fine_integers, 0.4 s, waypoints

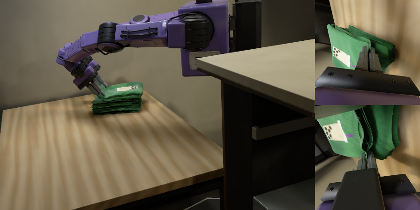R 539 -127 91, -56 -14 -82, 79 19 -58, 7. L 508 5 91, -56 -13 -82, 80 20 -57, 7. Base. Camera -43 1421 526, 20 -93 -32, -98 -18 -8
53877,-12694,9056,-16596,-21054,6711,729,50757,453,9076,-16555,-21146,6627,746,0,0,0

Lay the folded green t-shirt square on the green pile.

54307,-12818,9056,-16523,-21143,6729,469,51187,330,9076,-16564,-21157,6606,579,21,0,-1
